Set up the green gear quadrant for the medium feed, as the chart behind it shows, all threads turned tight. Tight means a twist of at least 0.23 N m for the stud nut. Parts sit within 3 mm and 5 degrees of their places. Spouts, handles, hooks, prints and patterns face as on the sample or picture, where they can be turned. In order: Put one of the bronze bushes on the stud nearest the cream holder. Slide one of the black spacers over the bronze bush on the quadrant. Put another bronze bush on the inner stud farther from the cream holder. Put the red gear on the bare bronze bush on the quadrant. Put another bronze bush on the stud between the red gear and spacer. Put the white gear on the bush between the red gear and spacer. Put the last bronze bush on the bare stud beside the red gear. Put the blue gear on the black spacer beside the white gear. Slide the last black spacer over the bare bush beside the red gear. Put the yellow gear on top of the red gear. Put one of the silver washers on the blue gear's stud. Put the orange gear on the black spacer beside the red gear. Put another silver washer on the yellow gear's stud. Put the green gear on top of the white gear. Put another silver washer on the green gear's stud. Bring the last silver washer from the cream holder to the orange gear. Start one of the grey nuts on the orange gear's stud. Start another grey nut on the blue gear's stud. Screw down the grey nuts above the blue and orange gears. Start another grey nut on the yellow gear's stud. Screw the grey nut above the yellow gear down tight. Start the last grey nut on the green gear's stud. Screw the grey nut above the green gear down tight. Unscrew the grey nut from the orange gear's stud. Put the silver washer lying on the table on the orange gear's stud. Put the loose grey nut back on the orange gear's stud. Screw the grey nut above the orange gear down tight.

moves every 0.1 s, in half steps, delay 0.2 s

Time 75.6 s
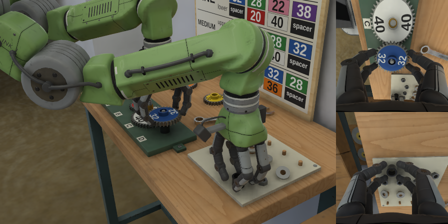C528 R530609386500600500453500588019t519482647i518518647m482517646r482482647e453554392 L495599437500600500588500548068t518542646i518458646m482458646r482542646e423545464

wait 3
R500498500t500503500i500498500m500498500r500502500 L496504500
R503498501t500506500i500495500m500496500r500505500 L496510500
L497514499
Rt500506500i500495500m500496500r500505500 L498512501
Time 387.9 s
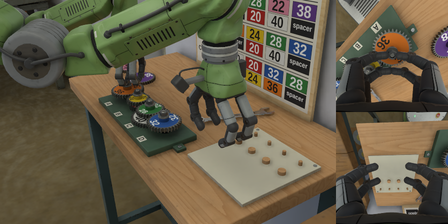C528 R523589394500600500453500588055t519465635i518535635m482535635r482465635e447544394 L472600485500600500541500591012t518514630i518486631m482495628r482506627e397554482

L481498492500622500500t500494496r500497498
L481500495500622500500i500511494m500504498
L479500501500622500500m500503498
L479498503500624500500t500494497
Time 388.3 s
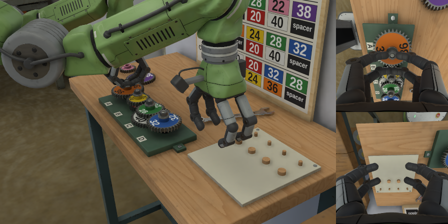C528 R523589394500600500453500588055t519465635i518535635m482535635r482465635e447544394 L470600482500600500596500528012t518514630i518486631m482494628r482506627e393552482

L481498507500624500500m500504498
L481498511500622500500
L485498514500622500500
L487500517500622500500
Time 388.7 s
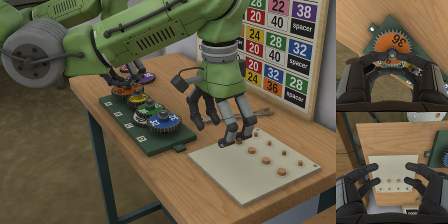C528 R522589394500600500453500588055t519465635i518535635m482535635r482465635e447544394 L466601483500600500583500445012t518514630i518486631m482494628r482506627e389550482

L492500519500622500500
L495498519500620500500
L498498515500602500500
L498500513500580500500
